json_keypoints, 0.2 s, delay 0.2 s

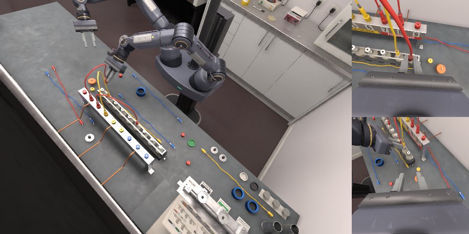R 508 -381 244, 32 64 -70, 90 -44 0, 32. L 551 -187 165, 71 5 -71, 7 -100 -1, 11. Base. Camera 904 463 956, -49 -24 -84, -67 72 18
{"right": {"points": [469.9, -458.3, 327.8, 484.6, -369.5, 244.2, 531.6, -392.4, 244.5]}, "left": {"points": [466.6, -193.7, 249.6, 552.3, -203.0, 164.7, 550.2, -171.7, 164.9]}, "base": [0.0, 0.0, 0.000]}

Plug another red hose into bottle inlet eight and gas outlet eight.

{"right": {"points": [457.8, -461.7, 327.8, 472.2, -372.9, 244.2, 519.3, -395.8, 244.4]}, "left": {"points": [495.4, -202.2, 220.4, 581.0, -206.4, 135.8, 579.6, -186.2, 135.9]}, "base": [0.0, -0.2, 0.000]}
